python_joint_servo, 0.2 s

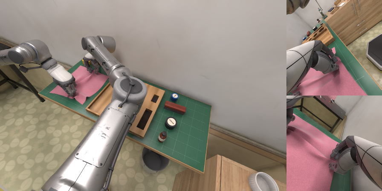R joints 80 13 -66 62 96 -58 -31, 695 165 24, 0 1 -100, 3 100 1, 18, tips 16 35 133, 25 68 135, 7 70 135, -11 45 67. L joints 39 59 -38 126 92 -70 -29, 506 170 17, 0 -3 -100, 2 100 -3, 0, tips 17 -44 135, 24 -65 133, 7 -54 136, -11 -45 61. Torso joints 679. Base. Camera 252 -315 574, 59 19 -78, 41 -91 9
right.servo_j([1.399, 0.233, -1.153, 1.085, 1.674, -1.007, -0.549])
right.gripper.move(0.018)
right.move_thumb(0.016, 0.035, 0.133)
right.move_index(0.025, 0.068, 0.135)
right.move_middle(0.007, 0.070, 0.135)
right.move_ring(-0.011, 0.045, 0.067)
left.servo_j([0.684, 1.035, -0.655, 2.194, 1.613, -1.215, -0.510])
left.gripper.move(0.000)
left.move_thumb(0.017, -0.044, 0.135)
left.move_index(0.024, -0.065, 0.133)
left.move_middle(0.007, -0.054, 0.136)
left.move_ring(-0.011, -0.045, 0.061)
torso.move(0.679)
base.move(0.000, 0.000, 0.000)

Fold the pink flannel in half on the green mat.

right.servo_j([1.407, 0.221, -1.149, 1.069, 1.676, -1.011, -0.551])
right.gripper.move(0.031)
right.move_thumb(0.015, 0.027, 0.134)
right.move_index(0.026, 0.074, 0.135)
right.move_middle(0.007, 0.074, 0.135)
right.move_ring(-0.011, 0.043, 0.071)
left.servo_j([0.683, 1.032, -0.658, 2.189, 1.612, -1.215, -0.513])
left.move_thumb(0.021, -0.075, 0.120)
left.move_index(0.024, -0.062, 0.132)
left.move_middle(0.005, -0.037, 0.127)
left.move_ring(-0.011, -0.047, 0.060)
